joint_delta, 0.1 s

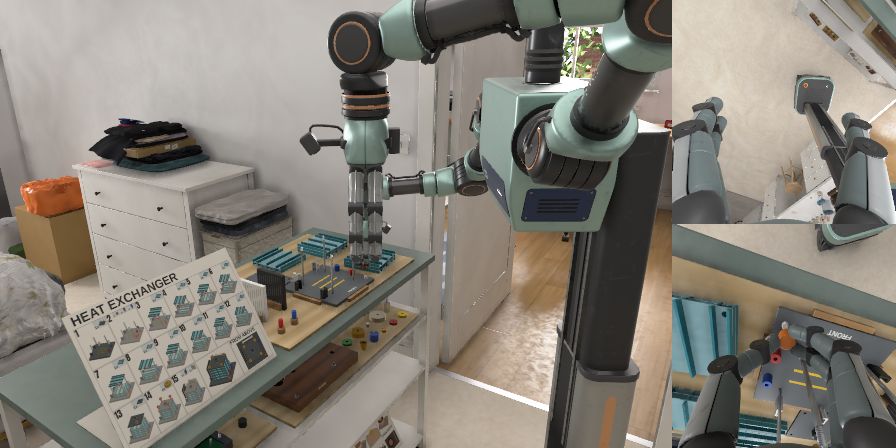R joints -3 47 86 48 -85 -82, 400 -509 81, 0 0 -100, 19 98 0, 8, tips 0 -12 145, 12 13 146, -12 14 146. L joints 9 133 122 -48 77 -66, 364 369 515, 0 0 -100, 0 -100 0, 126, tips 0 75 145, 12 -74 147, -12 -74 147. Torso joints 895. Base. Camera 343 1037 759, 9 -94 -33, -100 -8 -3

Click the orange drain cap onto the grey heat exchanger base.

R504475473474518484492t500519491i500486494m500483492 L503495501496504503500 B500500500
